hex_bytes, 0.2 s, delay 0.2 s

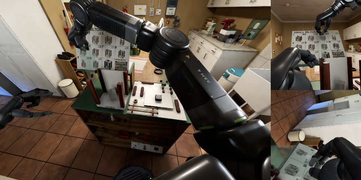R -271 164 519, 0 80 60, -100 -4 6, 0, tips 15 40 124, 23 55 126, 6 54 126, -10 43 56, -22 42 51. L -383 312 256, 70 50 51, 7 66 -75, 69, tips 15 -5 125, 23 -89 126, 7 -89 126, -10 -40 66, -21 -39 60. Base. Head -20 42. Camera 576, 0 67 74, 100 0 0

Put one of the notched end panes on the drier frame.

9227EF980800800800FFF80080080080080080080080080080080080080080080080080080080080080047E800800800800800800800800800800800800800800800800800800800800
